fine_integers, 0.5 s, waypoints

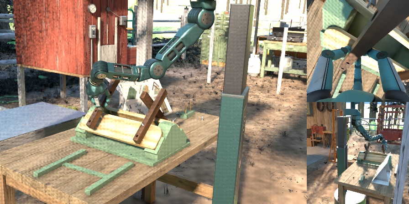R 490 245 174, -6 -44 -90, -98 21 -3, 20, tips 0 -27 154, 12 7 150, -12 7 151. Base. Camera -316 1778 641, 32 -91 -25, -94 -34 4
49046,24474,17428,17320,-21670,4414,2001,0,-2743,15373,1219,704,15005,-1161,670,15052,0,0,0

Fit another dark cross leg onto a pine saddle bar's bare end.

49049,24175,17142,17616,-21630,4696,557,0,449,13700,427,-1092,14190,-556,-933,14345,-1,0,1
